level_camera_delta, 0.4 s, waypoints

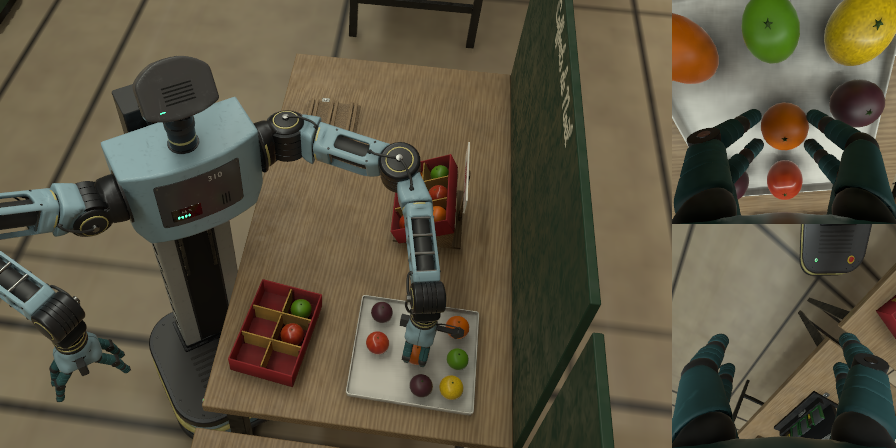R -471 1343 668, 0 100 0, 88 0 47, 112, tips 19 -66 131, 19 66 131, -19 66 131, -19 -66 131. L 205 1534 833, 0 100 0, -29 0 -96, 46, tips 19 31 131, 19 -31 131, -19 -31 131, -19 31 131. Base. Camera 1581, 1 79 62, 100 -1 0

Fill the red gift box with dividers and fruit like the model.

R500500500i500500500m500500500 L500500500500500500469t500486500i500515500m500514500r500485500 B500500500
